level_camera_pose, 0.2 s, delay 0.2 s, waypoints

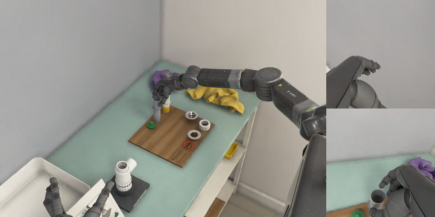R -7 1013 1198, -43 88 -20, -41 0 91, 29, tips 15 17 124, 15 77 125, 6 43 75, -10 40 66, -21 39 59. L -160 621 454, 2 -17 98, 100 1 -2, 96, tips 15 12 123, 21 -106 124, 4 -106 125, -13 -107 122, -28 -104 102. Base. Camera 1142, 1 66 75, 100 -2 0
R498753549457588480459500591029t500500500i500500500m500500500r500500500l500500500 L460655363502483598600501498096t500500500i500500500m500500500r500500500l500500500 B500500500

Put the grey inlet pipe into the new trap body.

R498753550457588480458500591022t500505500i500495500m499500500l500499499 L460655364502483598600502498096
